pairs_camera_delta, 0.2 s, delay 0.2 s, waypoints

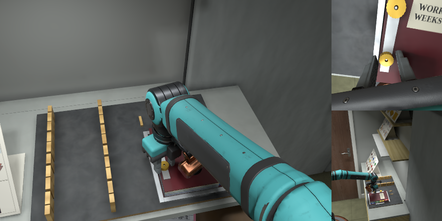R -3 143 858, -4 70 71, 82 -39 43, 34. Base. Camera 1572, 5 -70 -71

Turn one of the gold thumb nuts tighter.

position x=-1 y=-10 z=-6 rotation rx=+1.1 ry=-18.9 rz=-19.0 | base forward=+0 left=+1 turn_left=+0.0
